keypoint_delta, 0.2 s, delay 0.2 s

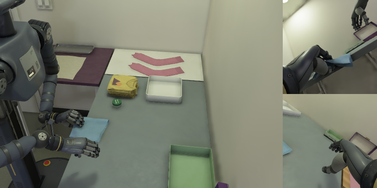R -226 935 806, 36 92 17, 93 -37 6, 72, tips 15 3 124, 21 90 125, 4 90 125, -13 91 122, -27 91 109. L -320 1028 1069, 87 44 -24, -42 90 11, 13, tips 15 -30 124, 21 -56 126, 4 -60 125, -13 -60 121, -28 -57 110. Base. Camera 1042, 1 60 80, 100 -1 0

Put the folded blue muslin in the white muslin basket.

R500500500504498500496502500t500501500i500500500m500500500r500500500l500502500 L498502501505488498493512501t499493500i500508499m500508500r500508500l500508500 B500500500
